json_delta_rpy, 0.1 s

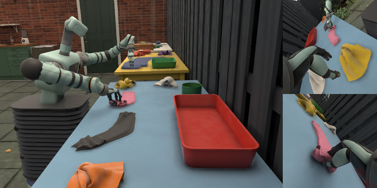R 470 -233 22, 23 23 -95, 65 68 33, 6, tips 12 26 105, 19 44 106, 3 46 106. L 511 253 152, 0 0 -100, -21 98 0, 50, tips 13 -8 105, 18 -71 105, 3 -71 105. Base. Camera 684 -1428 425, -6 96 -29, 100 5 -4

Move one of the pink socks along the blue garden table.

{"right": {"position": {"x": 0.1, "y": 0.1, "z": 1.0}, "rotation": {"roll": -0.4, "pitch": 0.4, "yaw": 0.2}, "grip": 0.00}}
